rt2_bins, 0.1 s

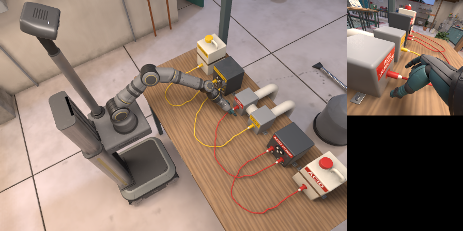R 626 -250 916, 55 -8 -83, -14 -99 0, 48, tips 13 -2 105, 12 81 105, 6 36 63. Base. Camera 98 -773 2106, 16 48 -86, 88 -47 -10

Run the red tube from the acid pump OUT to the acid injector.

0 118 129 138 128 128 128 102 128 128 128 128 128 128 128 128 128 128 128 128
